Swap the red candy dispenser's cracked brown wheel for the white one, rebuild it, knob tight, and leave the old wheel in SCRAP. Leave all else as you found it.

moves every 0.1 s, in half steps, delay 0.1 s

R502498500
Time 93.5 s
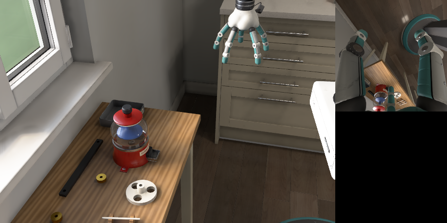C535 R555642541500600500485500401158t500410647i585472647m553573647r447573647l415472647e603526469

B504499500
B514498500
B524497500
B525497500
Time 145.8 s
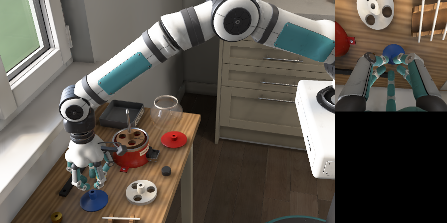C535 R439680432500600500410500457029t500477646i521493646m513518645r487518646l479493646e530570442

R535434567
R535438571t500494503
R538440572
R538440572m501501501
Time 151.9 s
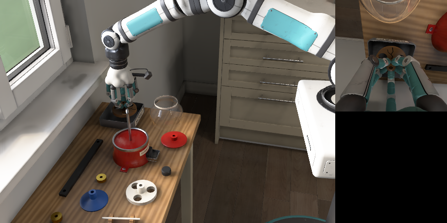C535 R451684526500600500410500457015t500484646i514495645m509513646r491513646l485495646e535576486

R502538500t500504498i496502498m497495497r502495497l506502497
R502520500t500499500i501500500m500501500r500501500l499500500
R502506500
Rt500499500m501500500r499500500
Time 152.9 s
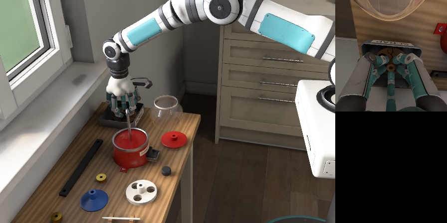C535 R451692526500600500410500457027t500478646i519493645m512517646r487518646l480493646e533581487

R502494500i502500500m501501500
R502480500l500500501
R502458500
R502430500
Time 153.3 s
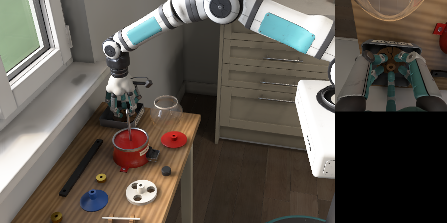C535 R451690526500600500410500457038t500473646i525492646m516522646r484522646l474492646e533580486

R504408497
R505400493
R505400485
R508408466
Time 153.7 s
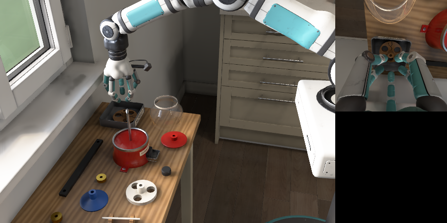C535 R452672525500600500410500457038t500473646i525492646m516522646r484522646l474492647e537570484

R514420443
R518440421
R522456411
R523472404
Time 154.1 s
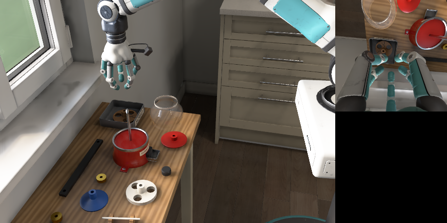C535 R454655513500600500410500457038t500473646i525492646m516522646r484522646l474492647e543557477

R523484402
R524490400
R524490400
R525490402
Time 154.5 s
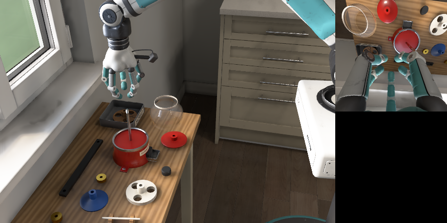C535 R459650491500600500410500457038t500473646i525492646m516522646r484522646l474492647e549546466

R523492402
R523492402
R525492402
R525496402
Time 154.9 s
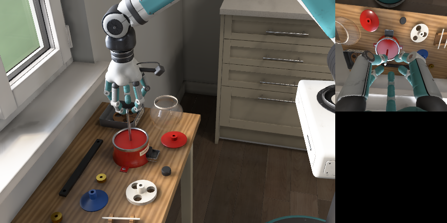C535 R464649469500600501410500457038t500473646i525492646m516522646r484522646l474492647e555540457

R525500402
R523514404
R520530411
R517556428
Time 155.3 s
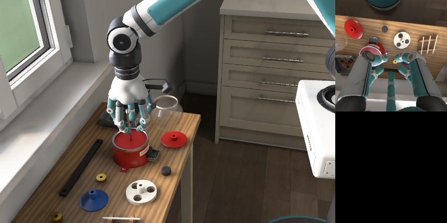C535 R469650447500600501410500457038t500473646i525492646m516522646r484522646l474492647e558537449

R515576446
R509588470
R506592489
R504580501
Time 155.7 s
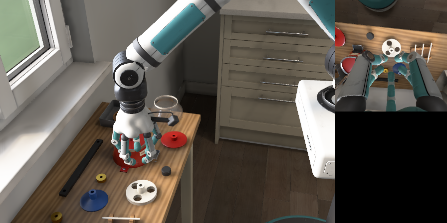C535 R472666434500600500410500457038t500473646i525492646m516522646r484522646l474492647e553542444

R502560502
R500536502
R502520502
R502508502
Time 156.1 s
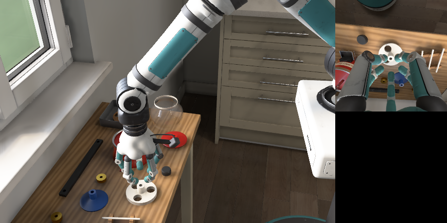C535 R472680434500600500410500457038t500473646i525492646m516522646r484522646l474492647e546548443

hold
hold
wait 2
R503498504
hold
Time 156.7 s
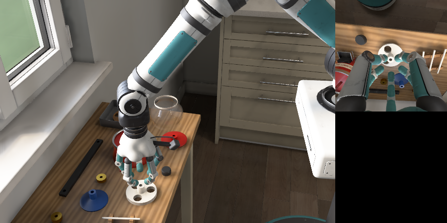C535 R472682434500600500410500457038t500473646i525492646m516522646r484522646l474492647e545549443

hold
R500496502
hold
hold
R498514502t500503500i497501500m498498500r502498500l503501499
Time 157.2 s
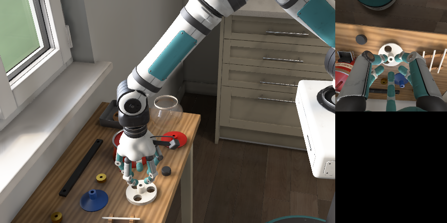C535 R472682434500600500410500457038t500473646i525492646m516522646r484522646l474492647e545549443

R496530501t500502499i496501499m498497499r502497499l505502498
R498538500t500509496i487504494m492489494r508489494l514504493
R500538502t500501500i499500500m499499500r501499500l502501500
R500528502t500503502i498501502m499498502r501498502l502501502
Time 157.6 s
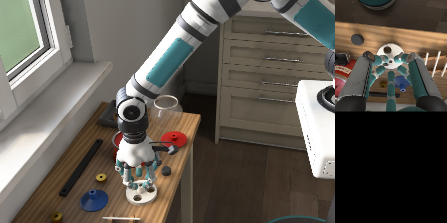C535 R471687434500600500410500457030t500476645i521493645m513518645r487518645l479493645e542552442

R500516502t500504502i498501503m499498503r501498503l501501503
R502506502t500509501i493502501m496494501r504494501
Rt500505500i495501500m497496500r503496500l504501500
Ri496501500m497496500l504501500
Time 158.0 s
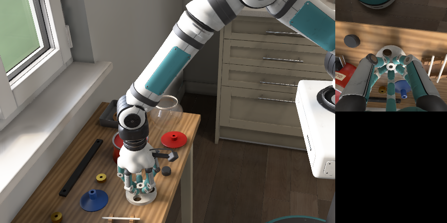C535 R471692434500600500410500457020t500482647i517495647m511515647r489515647l483495646e540555442

Rt500506496i492503495m495493495r505493495l507502496
R502500502t500514492i481506488m488484488r512483488l517505489
Rt500521486i473509479m483476479r517476479l526508480
Ri473509480r517476480
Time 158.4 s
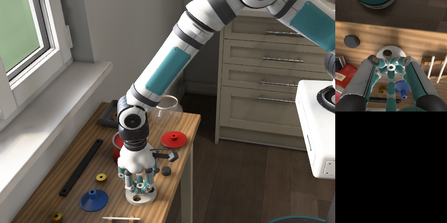C535 R471692434500600500410500457016t500484646i514495646m509513646r491513646l485495646e540555442

Rl525509482
R502486502i474509481
R502468502
R500446502
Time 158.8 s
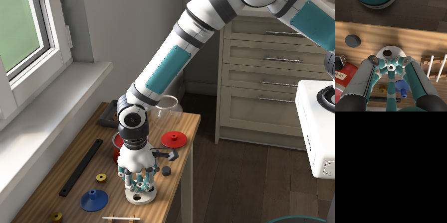C535 R471690434500600500410500457015t500485646i514495646m509513646r491513646l486496645e540554442

R501422506
R500406512
R499400518
R497402527
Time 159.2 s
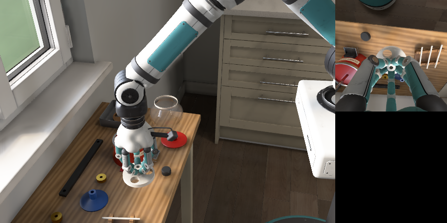C535 R470673436500600500410500457015t500485646i514495646m509513646r491513646l486496645e548546444

R493406538m485476481r515476481
R489414553
R488422565
R487436576
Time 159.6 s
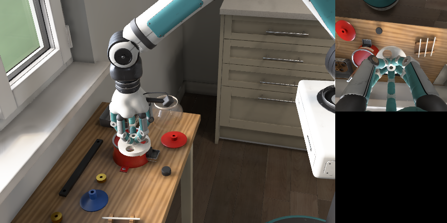C535 R468653445500600500410500457015t500485646i514495646m509513646r491513646l486496645e556539448

R483450584
R482464591
R481478595
R483492586i474510481m486476480r515475480l524509483
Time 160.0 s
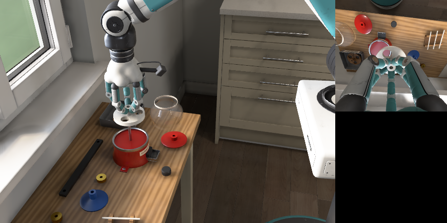C535 R464643464500600500410500457015t500485646i514495646m509513646r491513646l486496645e557538454

R490506567
R495514542
R499514518
R501510504
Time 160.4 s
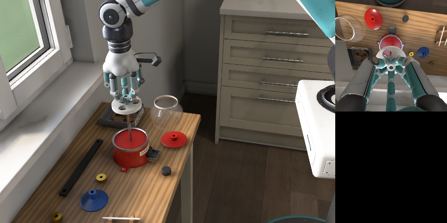C535 R462645477500600500410500457015t500485646i514495646m509513646r491513646l486496645e554541460

R502504500
hold
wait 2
R502500500
R502502500
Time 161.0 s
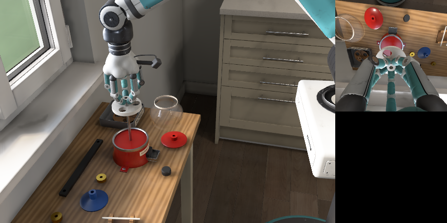C535 R462646477500600500410500457015t500485646i514495646m509513646r491513646l486496645e553542460

R504504501
R504504501
R502506502i475510481m487475481r514475480
R500506502
